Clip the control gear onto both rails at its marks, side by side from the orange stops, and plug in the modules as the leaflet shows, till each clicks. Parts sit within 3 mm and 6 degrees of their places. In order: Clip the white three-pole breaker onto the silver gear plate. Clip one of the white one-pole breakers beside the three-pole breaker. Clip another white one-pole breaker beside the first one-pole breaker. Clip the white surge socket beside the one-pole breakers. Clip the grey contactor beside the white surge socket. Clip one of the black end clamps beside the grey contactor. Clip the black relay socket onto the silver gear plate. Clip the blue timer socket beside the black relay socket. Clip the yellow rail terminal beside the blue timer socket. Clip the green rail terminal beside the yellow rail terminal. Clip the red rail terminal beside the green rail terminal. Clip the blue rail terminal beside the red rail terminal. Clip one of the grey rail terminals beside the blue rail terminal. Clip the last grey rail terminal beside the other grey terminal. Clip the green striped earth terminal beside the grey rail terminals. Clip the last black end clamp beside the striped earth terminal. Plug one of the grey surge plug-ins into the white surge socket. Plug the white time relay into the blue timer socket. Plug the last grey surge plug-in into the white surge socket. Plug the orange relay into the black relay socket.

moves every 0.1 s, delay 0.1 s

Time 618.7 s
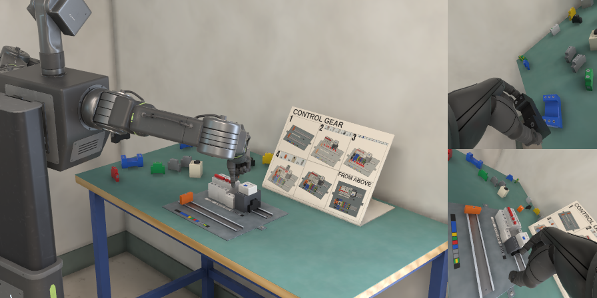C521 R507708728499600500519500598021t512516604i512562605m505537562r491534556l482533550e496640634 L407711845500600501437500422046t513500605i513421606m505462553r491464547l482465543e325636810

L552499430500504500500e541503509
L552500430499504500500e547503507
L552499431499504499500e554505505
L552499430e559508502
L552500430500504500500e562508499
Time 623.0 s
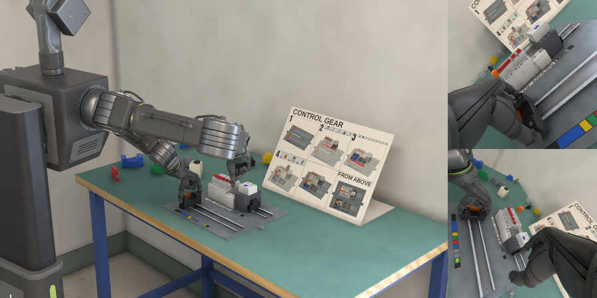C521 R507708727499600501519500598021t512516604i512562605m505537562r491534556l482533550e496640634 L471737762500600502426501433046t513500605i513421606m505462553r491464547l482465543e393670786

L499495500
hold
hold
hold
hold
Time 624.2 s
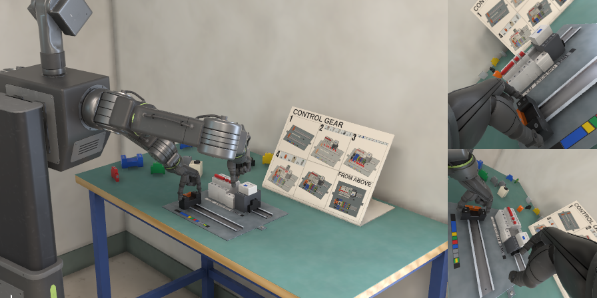C521 R508708727499600501519500598021t512516604i512562605m505537562r491534556l482533550e496640634 L471732763500600502426501433050t513503605i513420607m505462553r491464547l482465543e393667788

L476462535500505500500t500505499i500494498m500501503r500500502l500501502
L467466548500507501500t500505499i500493498m500501506r500501503e458471541
L460475559500509501500t500504499m500501506r500502506l501502505e446472542
L455485566499511501500t500503499i500494498m500500505l500500503e437474539
L452492570499511500500m500500504r500500503l500500503e432478533
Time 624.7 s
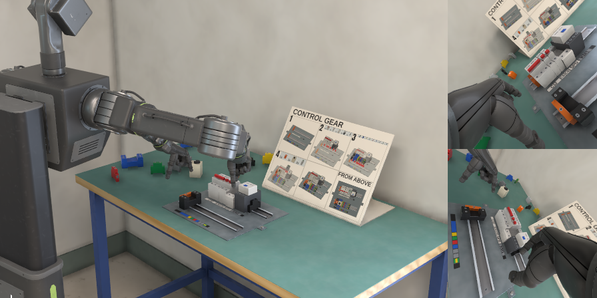C521 R507708727499600501519500598021t512516604i512562605m505537562r491534556l482533550e496640634 L457720784499600502418501442059t513510604i513413605m505464560r491466553l482466547e376657804

L451497572499511500500r500500502e430478527
L450498572499511500500
L450499572499511500500r500500502
L450499572500511500500l501500501
L451499572500511500500e452477505
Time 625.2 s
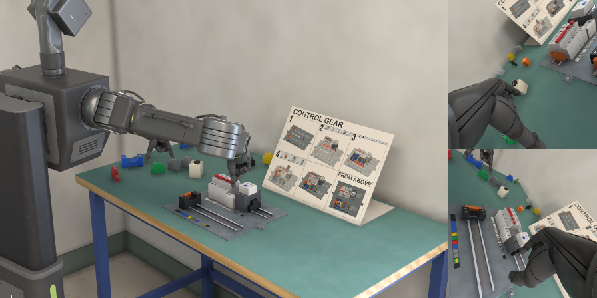C521 R507708727499600501519500598021t512516604i512562605m505537562r491534556l482533550e496640634 L440720810500600501411500455059t513510603i513413605m505464562r491466555l482466549e349649812

L451499572500511500500
L451500572499511500500l500501501
L452504571500511499500
L455511568500510499500
L461520559501509499500
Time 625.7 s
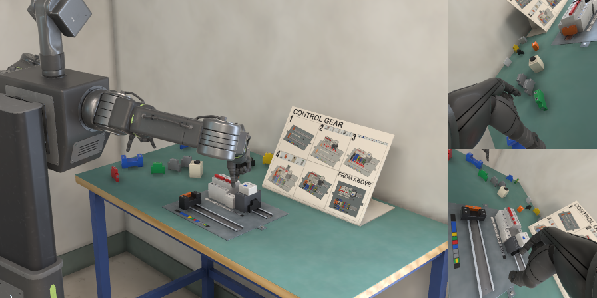C521 R507708727499600501519500598021t512516604i512562605m505537562r491534556l482533550e496641634 L419722842500600500405500470059t513510603i513413605m505464562r491466556l482467550e336642812

L468526548500507499500
L477527533500505500500
L485522520500504500500
L492514509501502500500
hold
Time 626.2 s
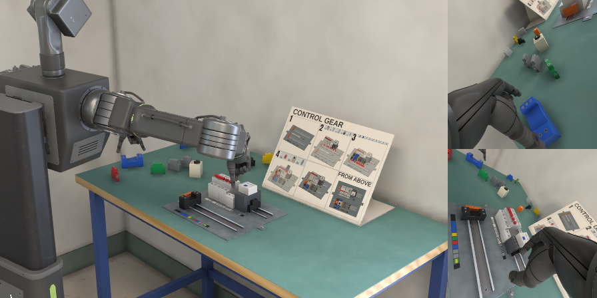C521 R507708728499600500519500598021t512516604i512562605m505537562r491534556l482533550e496640634 L412730853500600499403500476059t513510603i513413605m505464562r491466556l482467550e335653811

hold
hold
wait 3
L500499498
hold
L500499499
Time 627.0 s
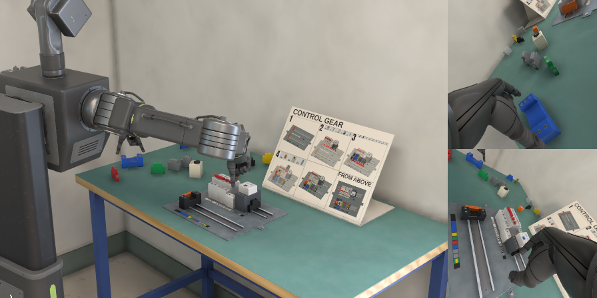C521 R507708728499600500519500598021t512516604i512562605m505537562r491534556l482533550e496641634 L412731853500600500403500476059t513510603i513413605m505464562r491466556l482467550e335653811

hold
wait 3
L500502499
L500506498
L500511498
L500515498
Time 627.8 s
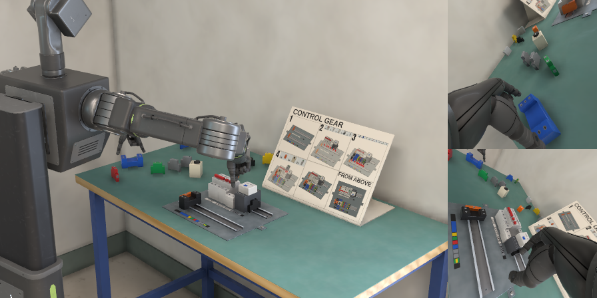C521 R507708727499600500519500598021t512516604i512562605m505537562r491534556l482533550e496640634 L412733853500600500403500476059t513510603i513413605m505464562r491466556l482467550e336654810

L500515498
L500512499
L500507499
hold
hold
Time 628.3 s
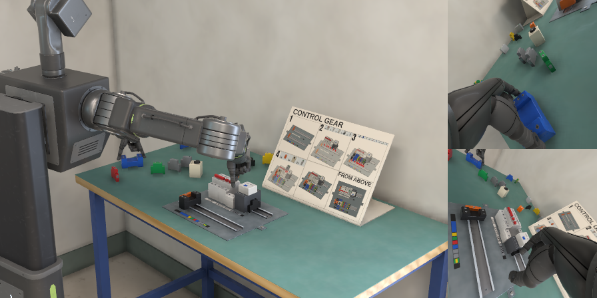C521 R507708728499600500519500598021t512516604i512562605m505537562r491534556l482533550e496640634 L412737853500600500403500476060t513510603i513413605m505464562r491466556l482467550e338657810

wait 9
Lt499500500i499498499
Li499497499
hold
Li500501500
Lt500494501i500508501
L499500499t500489501i500509501
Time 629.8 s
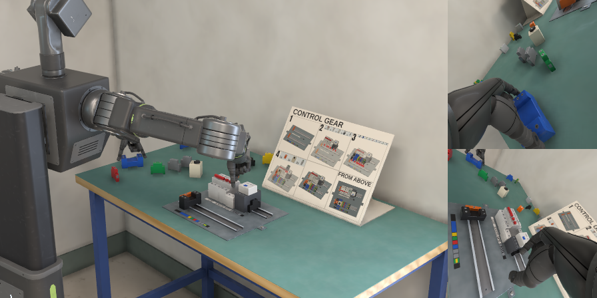C521 R507708728499600500519500598021t512516604i512562605m505537562r491534556l482533550e496641634 L412737853500600500403500476059t512510603i512413604m505464562r491466556l482467550e338657810

Lt500492501i500507501
L499499499t500493502i500509502
L500495498t500484503i501520503m500500498r500500498l501500498
L500489497t501472502i502529501m500500497
L504478492500499500500t501470501i502529500r500500497e496481503
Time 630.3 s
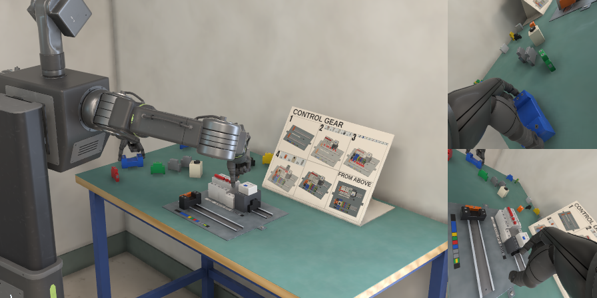C521 R507708728499600500519500598021t512516604i512562605m505537562r491534556l482533550e496640634 L412737852500600500403500476053t513506604i513418605m505464560r491466554l482467549e337657810

L510466484500498500500m500500497l501500498e497469506
L518455472500496500500t501471501r500500498e498457507
L525449460499495500500m500500497r500500498l500500498e500450506
L531449450499493500500e506454505
L536455443499492500500m500500497r500500498l500500498
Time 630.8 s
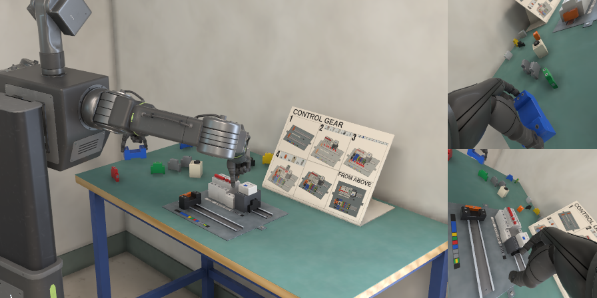C521 R507708728499600500519500598021t512516604i512562605m505537562r491534556l482533550e496640634 L418722844500600500404500472052t513505604i513418605m505464557r491466551l482467546e336641812

L540466438500491500500
L543477434500491499500m500500498r500499498l500499498
L546487431500490499500
L547494429499490499500e544510500
L548497429500490499500m500499499r500499498l500499499e553512497
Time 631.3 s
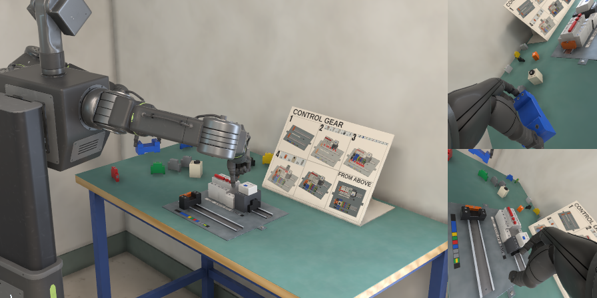C521 R507708727499600500519500598021t512516604i512562605m505537562r491534556l482533550e496640634 L435711819499600500408500460052t513505604i513418605m505464554r491465549l482466544e347638813

L548498428500490499500e559513493
L547498428500490499500e566514487
L547499427499490499500e569515481
L547499427499490499500e570516475
L547499427500490499500e571515468
